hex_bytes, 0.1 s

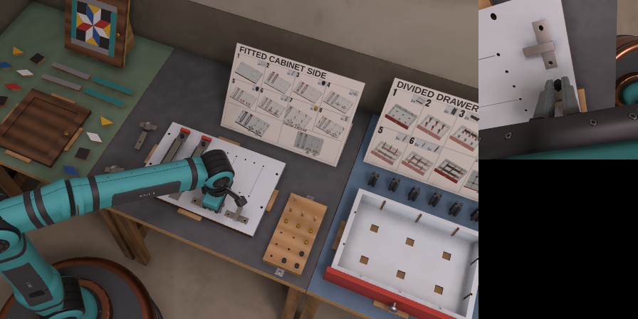R -70 1356 657, 1 100 0, -40 0 -91, 11. Camera 1425, -1 85 52, 100 1 0

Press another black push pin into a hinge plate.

7097EE81F800800800FFF
